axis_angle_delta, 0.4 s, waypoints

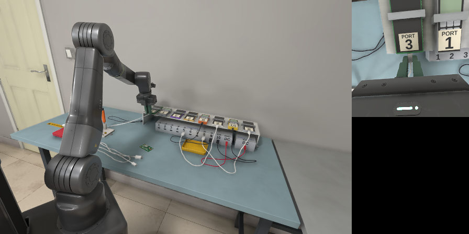R 513 353 108, 21 14 -97, 56 -83 0, 10. Base. Camera 44 -509 505, 57 72 -40, 80 -60 5

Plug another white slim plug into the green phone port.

position: 0.0 0.0 -0.1; rotation: -0.82 0.58 -0.04 0.1; gripper: 2.5
base: 0.0 0.0 0.0
